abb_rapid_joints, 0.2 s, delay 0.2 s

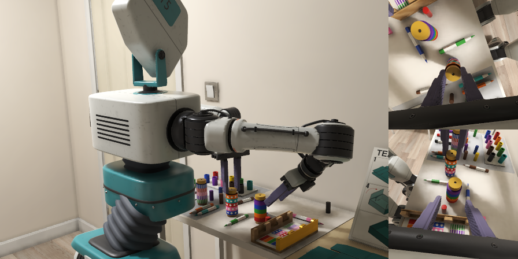R joints 90 69 -110 106 -49 49 103, 415 -183 100, 0 71 -71, 100 0 0, 58. L joints 87 13 -93 100 -93 87 160, 393 -8 103, 0 0 -100, -96 29 0, 35. Torso joints 319. Base. Camera -676 -1018 618, 65 73 -20, 74 -67 -4
T_ROB_R: MoveAbsJ [89.6,68.8,-110.0,105.8,-49.1,49.5,103.4], vmax, fine, tool0;
T_ROB_R: g_MoveTo 57.5;
T_ROB_L: MoveAbsJ [87.1,12.9,-92.6,99.6,-93.4,87.2,160.0], vmax, fine, tool0;
T_ROB_L: g_MoveTo 34.9;
Set_torso [318.6];
Set_base [0.0,0.0,0.0];

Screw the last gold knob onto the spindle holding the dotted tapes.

T_ROB_R: MoveAbsJ [89.6,68.7,-110.0,105.6,-49.0,49.6,103.3], vmax, fine, tool0;
T_ROB_L: MoveAbsJ [86.6,12.8,-93.3,99.3,-94.0,86.4,148.8], vmax, fine, tool0;
T_ROB_L: g_MoveTo 24.5;
